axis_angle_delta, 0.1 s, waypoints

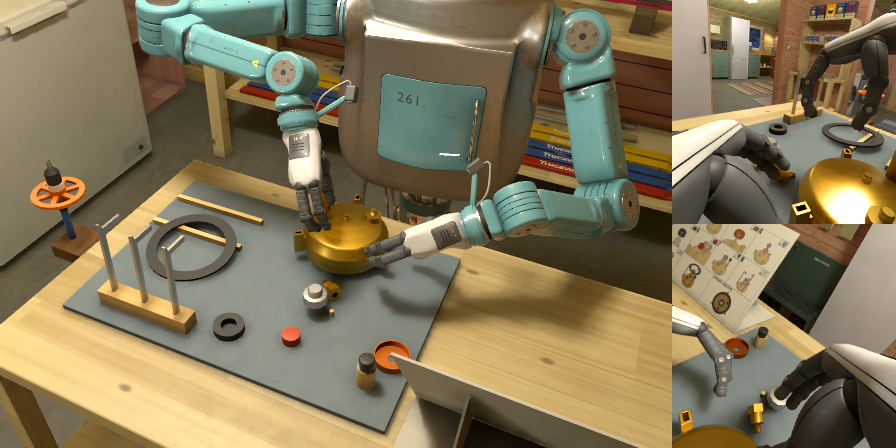R 454 -116 144, -6 30 -95, 100 9 -4, 50, tips 15 14 124, 21 79 125, 4 79 126. L 442 -10 88, -35 -67 -65, -85 53 -8, 66, tips 15 -6 124, 21 -87 125, 4 -88 125. Base. Camera 1243 112 792, -75 -20 -64, -27 96 1

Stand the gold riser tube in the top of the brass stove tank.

right position: 2.1 0.2 -1.7; rotation: 0.28 0.04 -0.96 17.2; gripper: 4.9; thumb: -0.1 0.0 0.0; index: 0.0 0.0 0.0; middle: 0.0 -0.1 0.0
left position: 0.1 0.0 0.0; gripper: 6.6; thumb: 0.0 -0.1 0.0; index: 0.0 0.0 0.0; middle: 0.0 0.1 0.0
base: 0.0 0.0 0.0
